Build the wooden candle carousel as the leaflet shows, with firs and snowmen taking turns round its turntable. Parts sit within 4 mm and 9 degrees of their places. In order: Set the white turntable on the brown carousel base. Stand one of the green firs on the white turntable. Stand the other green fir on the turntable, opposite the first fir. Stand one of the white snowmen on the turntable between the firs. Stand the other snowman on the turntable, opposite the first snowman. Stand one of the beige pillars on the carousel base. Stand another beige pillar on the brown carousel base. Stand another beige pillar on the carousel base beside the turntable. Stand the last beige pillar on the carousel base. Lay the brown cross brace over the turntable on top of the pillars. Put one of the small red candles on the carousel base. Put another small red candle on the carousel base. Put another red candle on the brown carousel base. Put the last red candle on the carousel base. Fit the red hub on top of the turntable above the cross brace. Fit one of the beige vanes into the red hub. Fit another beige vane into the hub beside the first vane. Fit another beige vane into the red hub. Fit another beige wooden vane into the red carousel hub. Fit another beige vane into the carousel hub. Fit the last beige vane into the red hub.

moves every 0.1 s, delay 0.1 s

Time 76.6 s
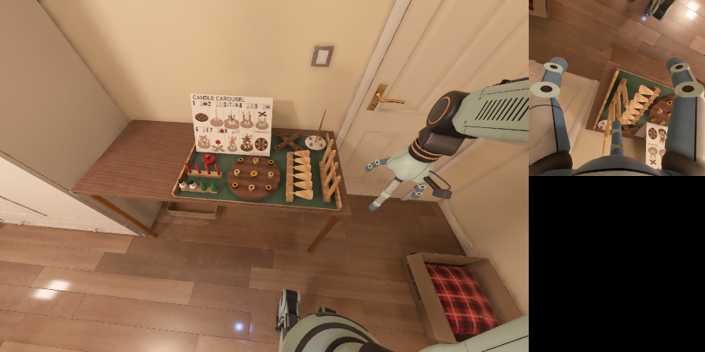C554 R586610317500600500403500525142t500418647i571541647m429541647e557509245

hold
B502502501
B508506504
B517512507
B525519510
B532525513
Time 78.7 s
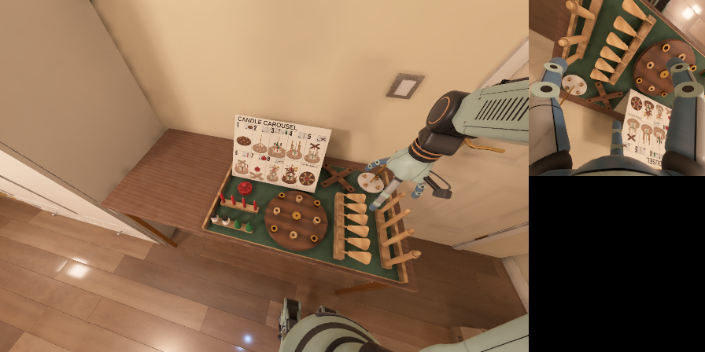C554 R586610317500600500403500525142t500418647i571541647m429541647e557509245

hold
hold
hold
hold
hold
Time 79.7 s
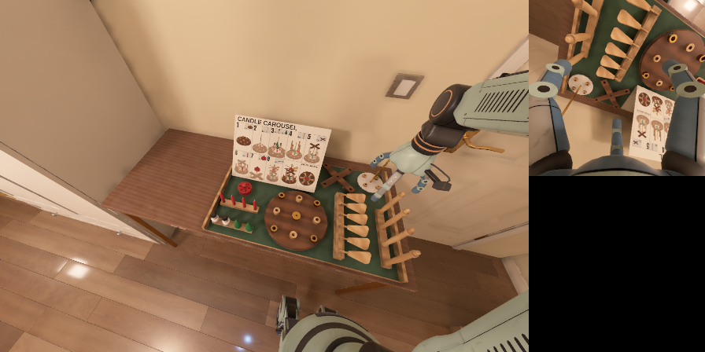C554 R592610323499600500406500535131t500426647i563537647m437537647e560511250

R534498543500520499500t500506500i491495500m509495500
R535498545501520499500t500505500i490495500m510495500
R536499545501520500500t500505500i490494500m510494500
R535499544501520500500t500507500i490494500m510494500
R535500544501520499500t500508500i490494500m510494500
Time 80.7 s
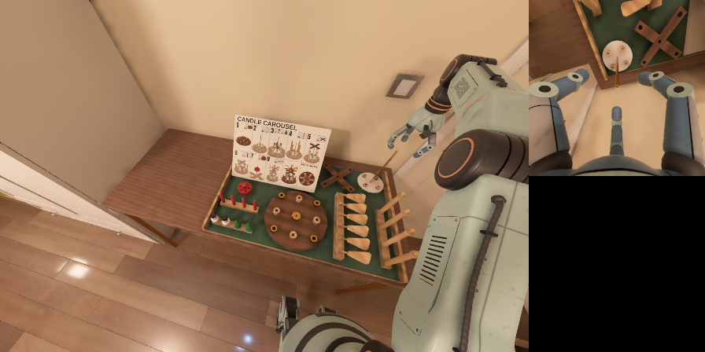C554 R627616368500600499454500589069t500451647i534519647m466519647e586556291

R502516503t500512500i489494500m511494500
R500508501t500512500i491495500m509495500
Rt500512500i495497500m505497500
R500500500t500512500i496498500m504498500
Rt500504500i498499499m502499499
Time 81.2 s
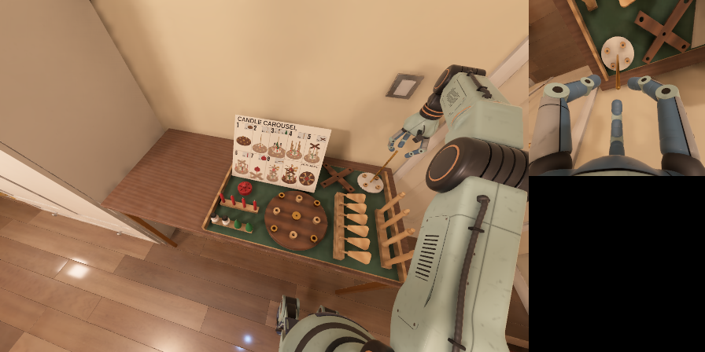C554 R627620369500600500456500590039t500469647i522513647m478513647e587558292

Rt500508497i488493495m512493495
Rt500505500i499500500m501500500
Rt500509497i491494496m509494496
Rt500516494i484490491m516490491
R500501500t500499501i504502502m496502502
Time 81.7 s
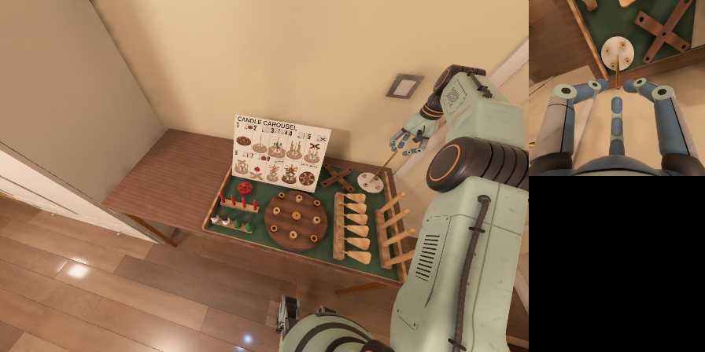C554 R627620369500600500456500590021t500478645i515508644m485508644e587558292

R499506501t500495503
R499513501i513508506m487508506
R499524501
R500533501
R500539501
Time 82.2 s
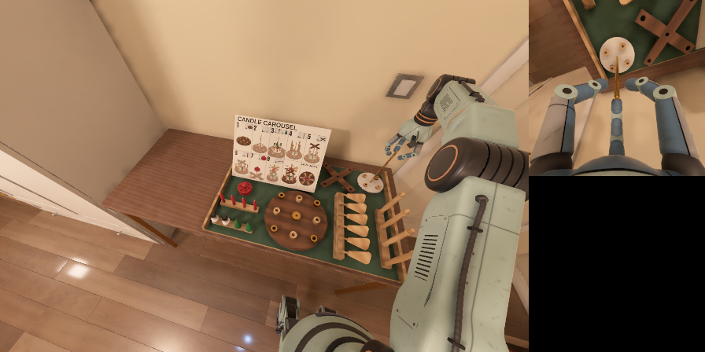C554 R627630369500600500456500590031t500476647i520512647m480512647e587560293

R500539500
R500533500
R500525500
R500516500
R500508500t500505500i495497500m505498500
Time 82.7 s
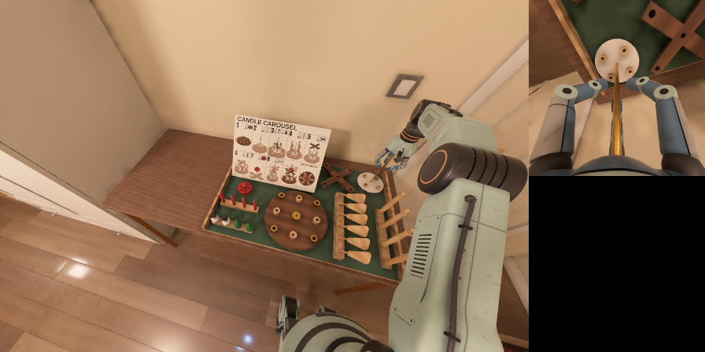C554 R627646369500600500456500590031t500476647i520512647m479512647e587564294

R500504500
R500503500t500505500m505497500
Rt500505500i495497500m505497500
Rt500505500i495497500m505497500
R500503500t500505500i495497500m505497500
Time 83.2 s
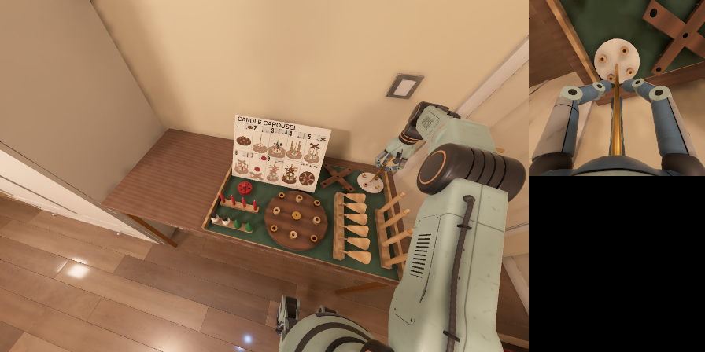C554 R627647369500600500456500590018t500483647i515508647m485509647e588564295

Rt500505500i495497500m505497500
Rt500505500i495497500m505497500
Rt500505500i495497500m505497500
Rt500505500i495497499m505497499
Rt500502498i496498497m504497497
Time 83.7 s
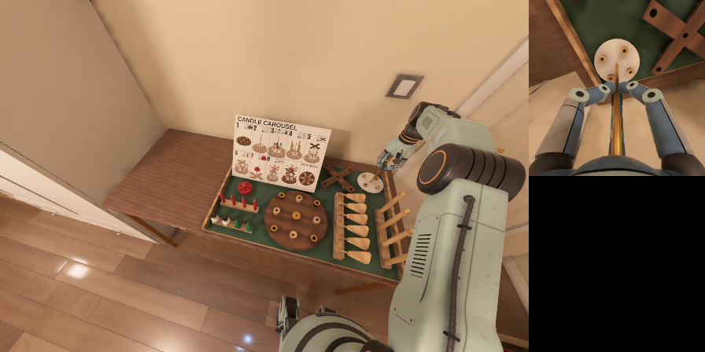C554 R627647369500600500456500590004t500490647i509505647m491505647e588564295

Rt500506496i491495494m509495494
Rt500509494i487493491m513492491
hold
Ri487493492
R500502500
R500496500
R499489500
R496482499
R490478496
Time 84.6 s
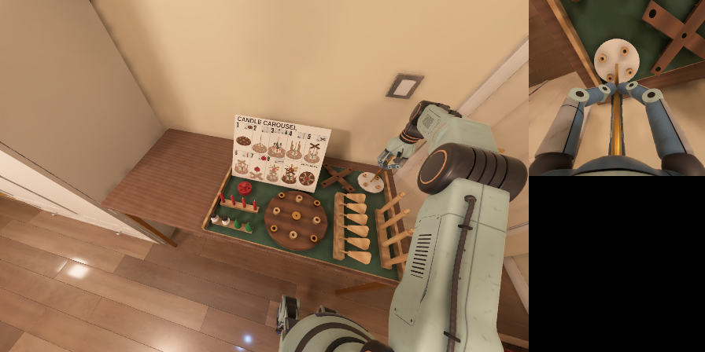C554 R627645369500600500456500590003t500490646i508504647m492505647e587563294

R477475492
R464473488
R454474484
R450478481
R448484480
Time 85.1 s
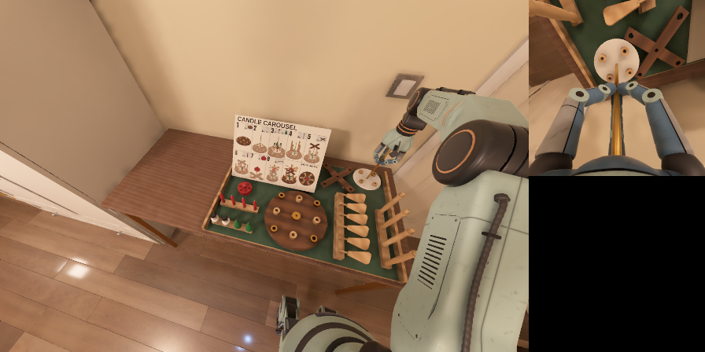C554 R612632364500600500456500590003t500490646i508504647m492505647e578545288

R446491479
R447498478
R450502477
R460503480
R470502484
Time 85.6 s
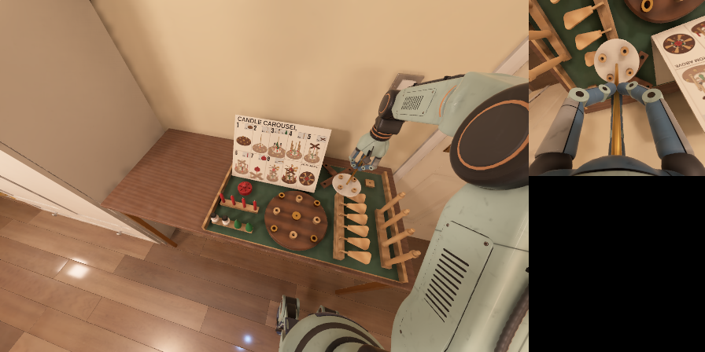C554 R581629351501600500456500590003t500490646i508504647m492505647e562526275

R481501490
R486500493
R481499490
R471500485
R460500479
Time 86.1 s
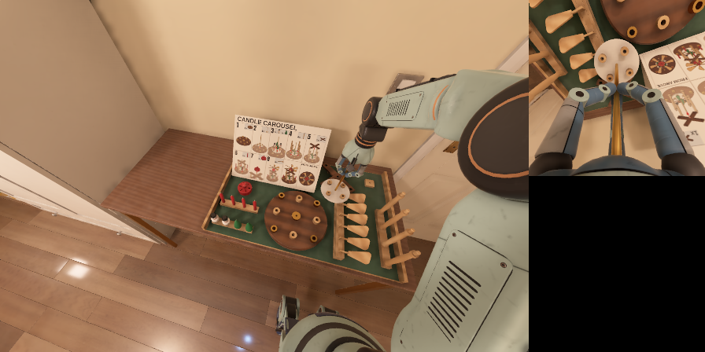C554 R569629345500600500457500590003t500490646i508504646m492505647e556521270

R452501474
R448501472500500501500
R448502472
R451503474
R455504476
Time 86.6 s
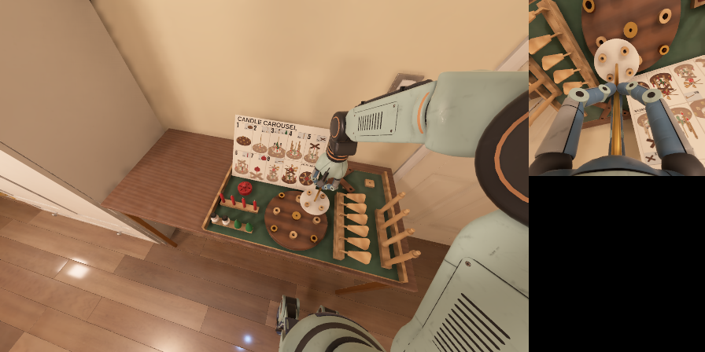C554 R543630331500600500457500590003t500490646i508504646m492505647e548515261

R467506482
R481508490
R491511495
R497512499
R500508500
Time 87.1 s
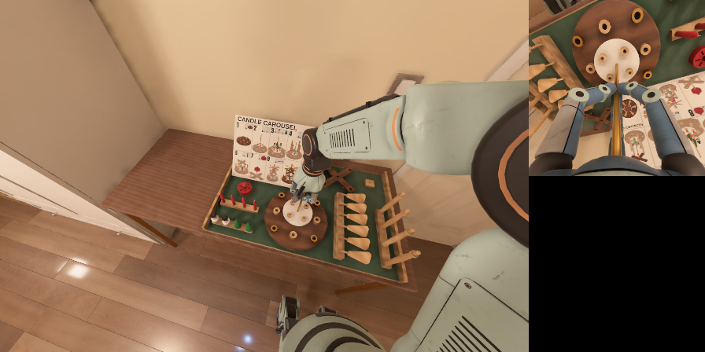C554 R530634324500600500457500590003t500490646i508504646m492505647e544514260

hold
hold
R500499500i489493493m513494492
hold
hold
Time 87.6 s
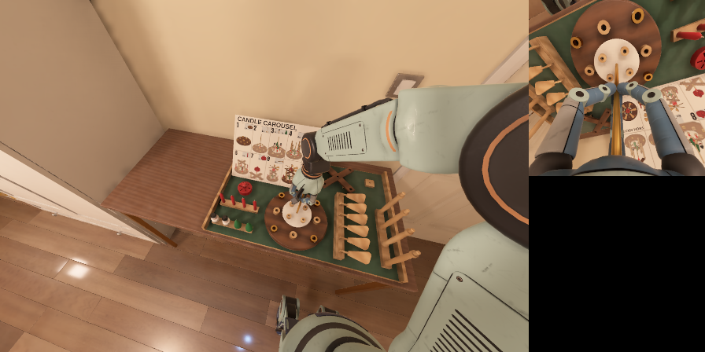C554 R530636324500600500457500590003t500490646i508504647m492505647e544515261

R500500499500498500500
R500500499500497500500
R500501499500497500500
R501502499500497500500
R501503499
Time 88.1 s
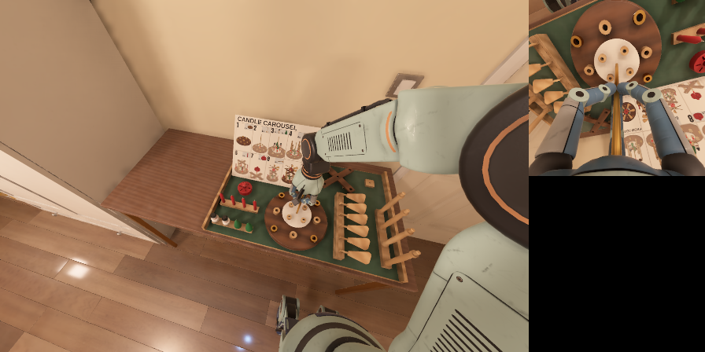C554 R530637323500600500453500588003t500490646i508504647m492505647e544515261

R500503500
R500503500
R500502500
R500502500
R500503500
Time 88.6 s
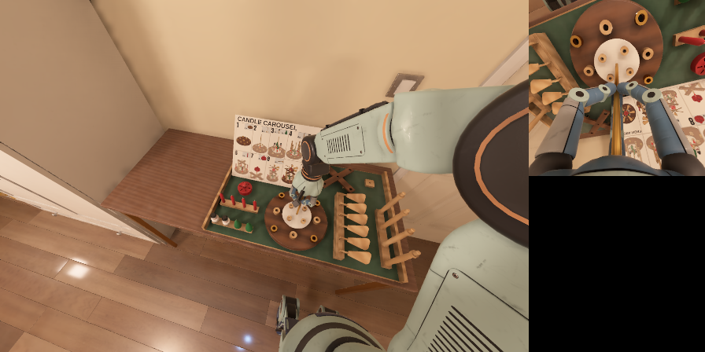C554 R530638323500600500452500588003t500490646i508504647m492505647e544516262

hold
hold
hold
R500502500
R500505500t500507497i491495495m510494494
R500505500t500502499i497498498m503498498
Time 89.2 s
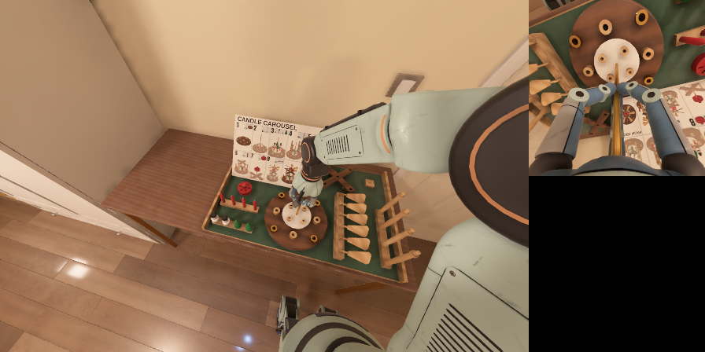C554 R530640323500600500452500588003t500490646i508504647m492505647e544516263

Rt500499500i501501500m499501500
R500500500t500497500i503502500m497502500
Rt500495500i504502500m496503500
Rt500488500i510506500m489506500
Rt500491500m491505500
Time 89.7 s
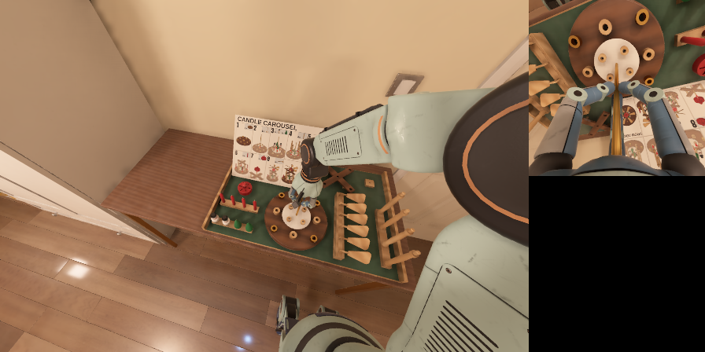C554 R530640323500600500452500588011t500486647i512506647m489507647e544516263

Ri506504500
hold
hold
hold
hold
R500494500
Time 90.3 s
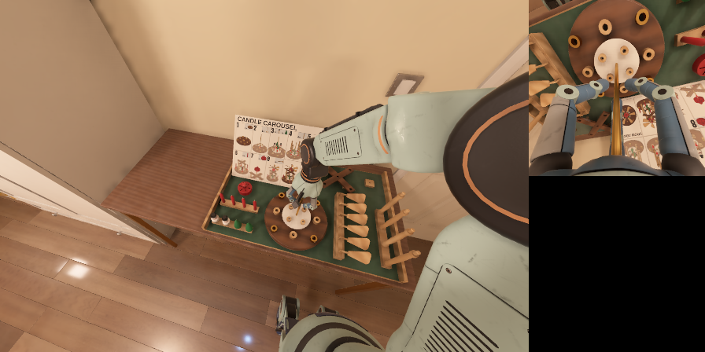C554 R530640323500600500452500588028t500478646i519511647m481511647e544516263

R500485500
R500474500
R500464500
R500460500
R500460500
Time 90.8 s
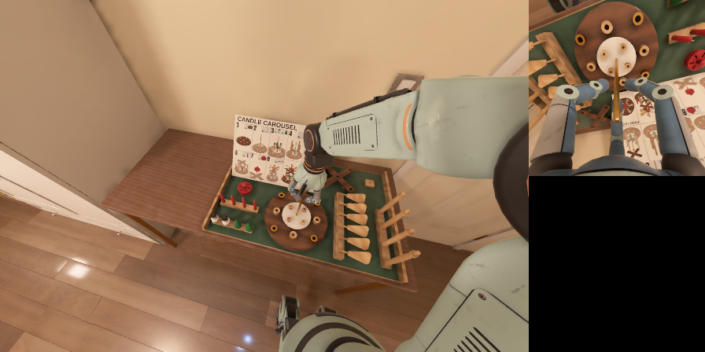C554 R530628323500600500452500588028t500478646i519511647m481511647e545513257

R500461501
R500464500
R499471500
R499481500
R500491500
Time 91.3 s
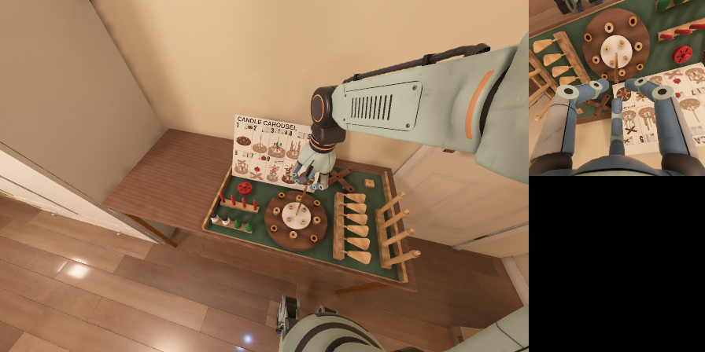C554 R530608323500600500452500588028t500478646i519511647m481511647e547509246

hold
hold
hold
R500500500 B496502500
B486506500
B475510500
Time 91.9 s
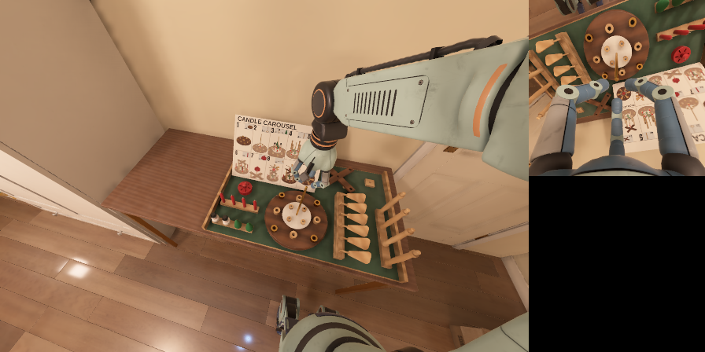C554 R530608323499600500452500588028t500478646i519511647m481511647e547509246

B473511500
B482508500
hold
hold
hold
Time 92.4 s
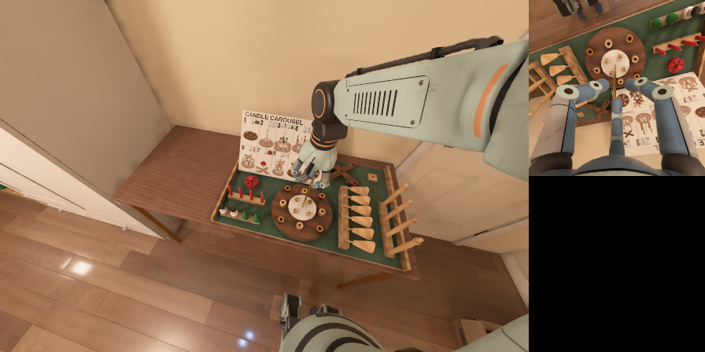C554 R530607324500600500452500588028t500478646i519511647m481511647e547509246

hold
hold
hold
hold
R496505500500499500500
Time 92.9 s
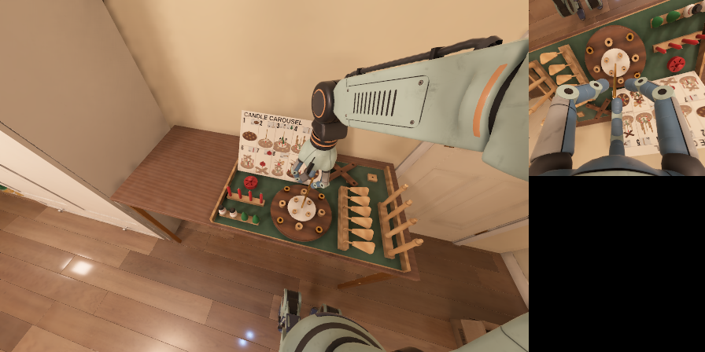C554 R530607323500600500452500588028t500478646i519511647m481511647e547509246

R489512499500497500500t500494500i505503500m495503500
R479523499500495500500
R471532499500493500500
R465537498500492500500m498501500
R464539497500491500500i501501500
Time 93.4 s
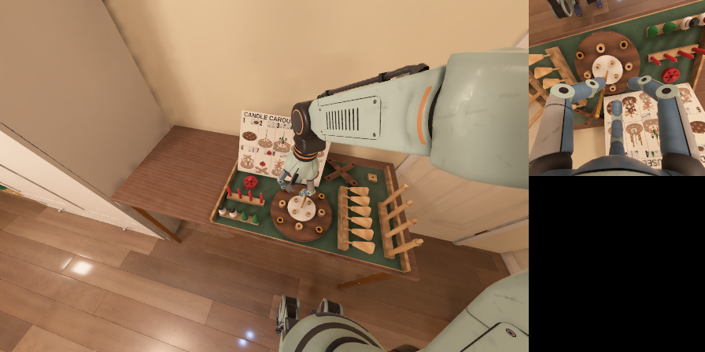C554 R520619323500600499445501583039t500472647i523513647m476514647e544511251

R471531498501491501500
R479523498501493501500
R486515499500495501500
R488513499500495500500
R482519499500493500500
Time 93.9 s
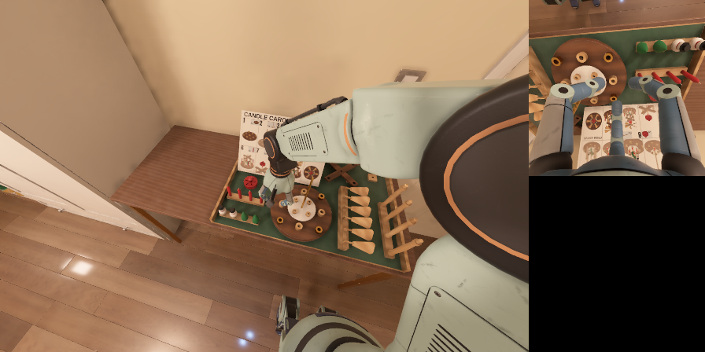C554 R507633322500600500434500575040t500472647i524514647m476514647e537515261

R473529498500490500500
R466537498500488501500
R463542498500487501500
R470538498501489500500
R479532498501492500500
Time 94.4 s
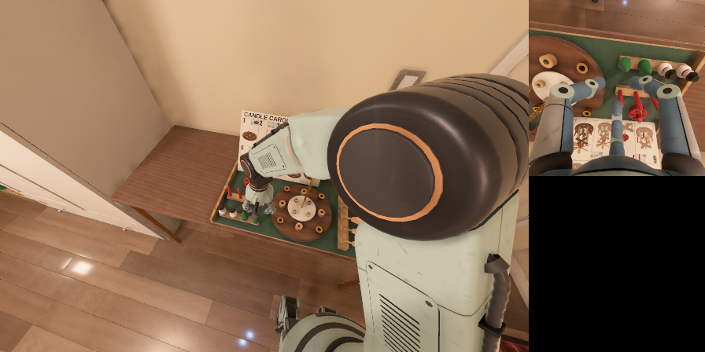C554 R490653321501600500419501559040t500472647i524514647m476514647e523526273

R490523499500496501500
R497517499
R500509500
hold
hold
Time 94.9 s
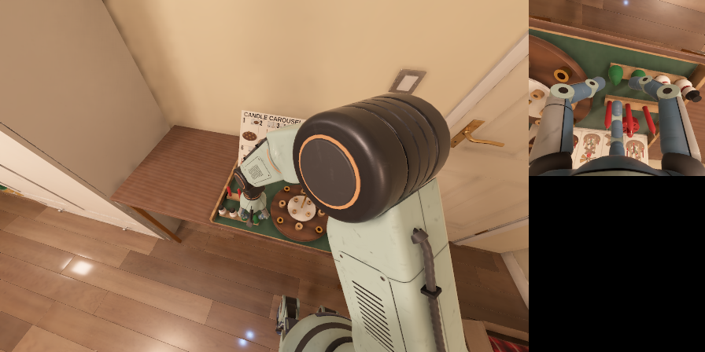C554 R487661321500600500417500556040t500472647i524514647m476514647e520531277

hold
hold
R501506499
R502513499
R502523499
R501528500
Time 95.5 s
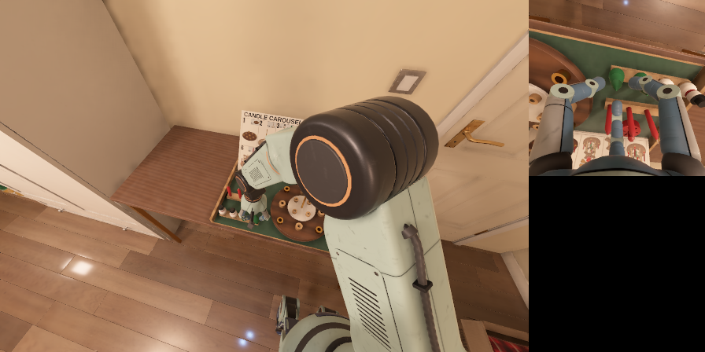C554 R488666320500600500417500556040t500472647i524514647m476514647e519534279

R500525500
R500517500t500505500i495497500m504497500
R500509500
R500504500t500505500m504497500
Rt500505500i495497500m505497500
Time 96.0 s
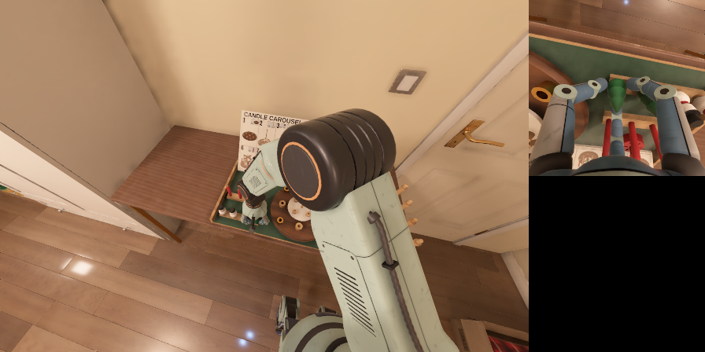C554 R488675320500600500417500556032t500476647i520512647m479512647e516539283

Rt500505500i495497500m505498500
Rt500505500i495497500m505498500
Rt500501500i498498499m502499499
Rt500504498i493496496m506496497
Rt500505497i492495495m508495496
hold
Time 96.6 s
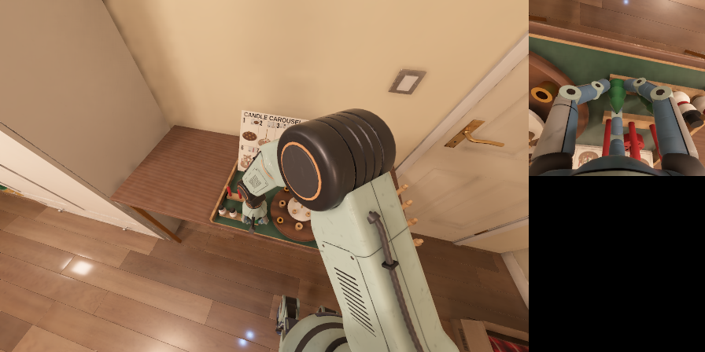C554 R488674320500600500417500556023t500480646i516509646m483509646e516539283

Rt500505498i494497498
R500500500m506497497
R500495500
R502488500
R509479498501504500500i493497497m506496497
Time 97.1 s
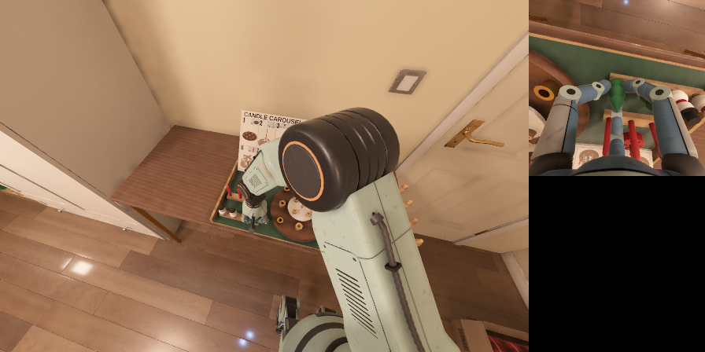C554 R488673320500600500417500556021t500482646i516509646m484509646e517538282

R519472496502509501500
R533470493502513502500
R544472491503516503500t500505498
R551476490504516503500
R554480490504516503500t500506497i492496496m508496496
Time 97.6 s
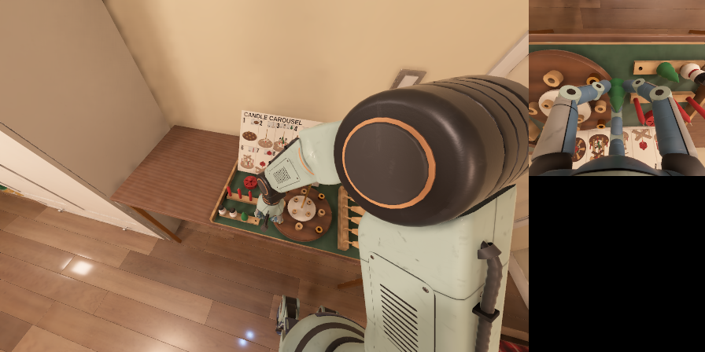C554 R504658317496600505431494572021t500482646i515509646m484509646e528525273

R556482492503517503500i491495496m509495496
R556485496503516503500t500507497i490495495
R555492506503510502500
R551502515502504501500
R538512519502499501500m509494495
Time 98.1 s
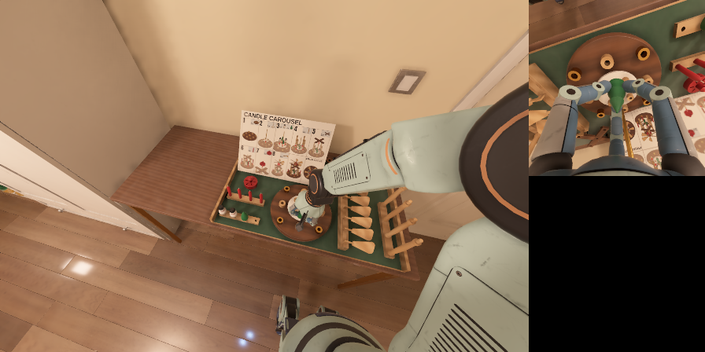C554 R534651316492599513452485586020t500482646i515509646m484509646e545516262

R523519516502496500500
R511519509501496499500
R503515503
R500508500t500505498i493496497m508496497
Rt500504498i494497497m506497497
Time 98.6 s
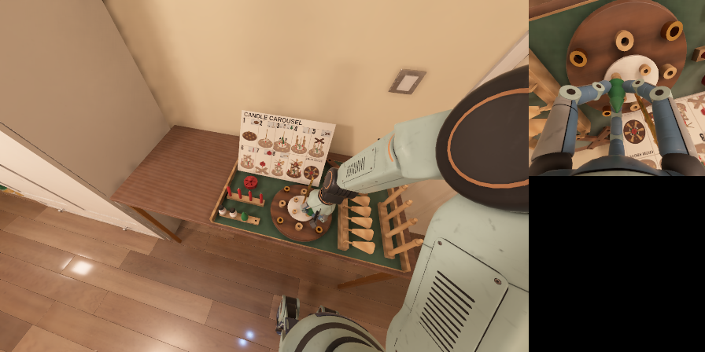C554 R543659322491599514448484584020t500482646i515509646m484509646e550521271

hold
hold
hold
R499502501
R499503502
R500504502
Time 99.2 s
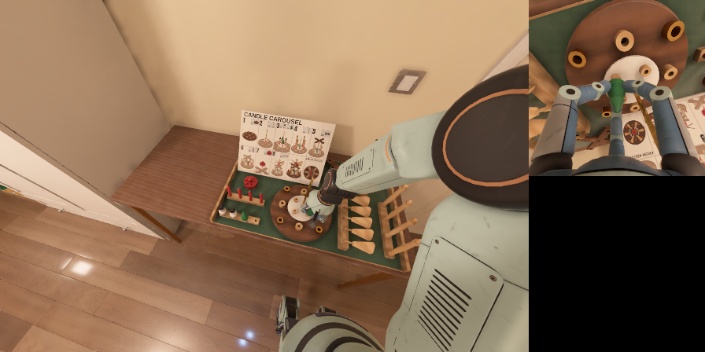C554 R543660322492599514448483584020t500482645i515509646m484509646e550521271

R500503501
R500503500
R500503500
R500504500
R500503500
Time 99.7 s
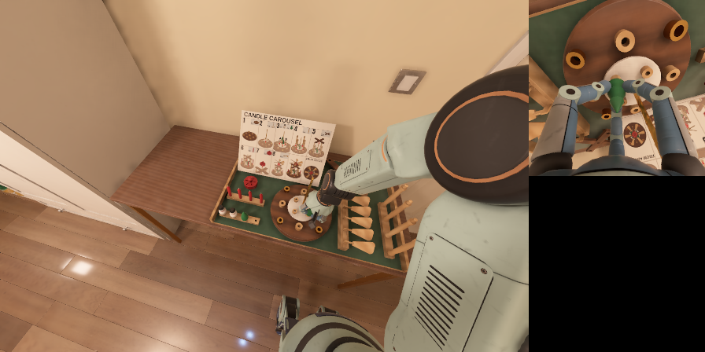C554 R543662322492599514448483584020t500482645i515509646m484509646e550523273

R500502500
hold
hold
hold
hold
R500502500500501501500
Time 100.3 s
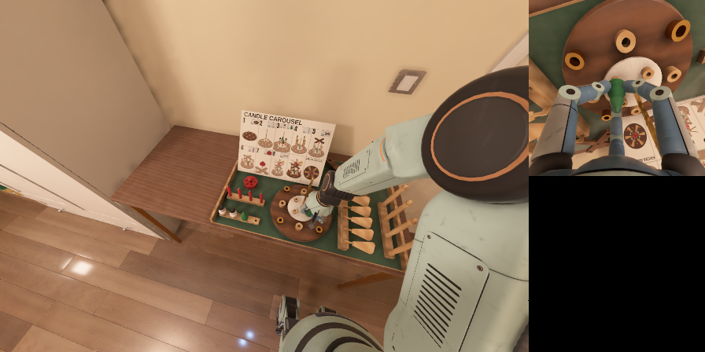C554 R543663322492599514448483584020t500482645i515509646m484509646e550523274

R500504500500502501500t500503499i496498498m505497498
R500503500t500501500i499499500m502499500
Rt500499500i501501500m499501500
Rt500497500i503502500m497502500
Rt500495500i504502500m496502500
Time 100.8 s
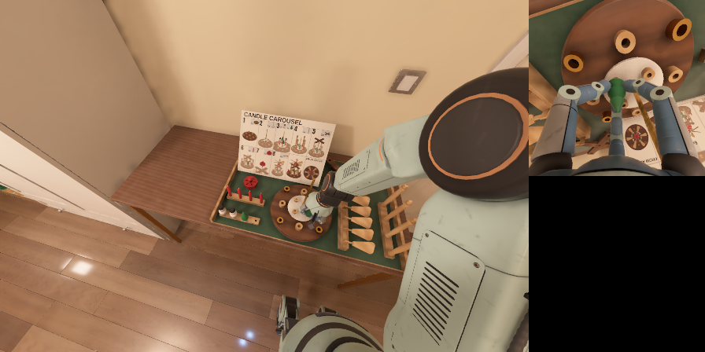C554 R543664322491599514450483585023t500481646i516510646m483510646e550524275

hold
Ri504502500m498501500
Rt500498500m498501500
Rm498501500
Rm499501500
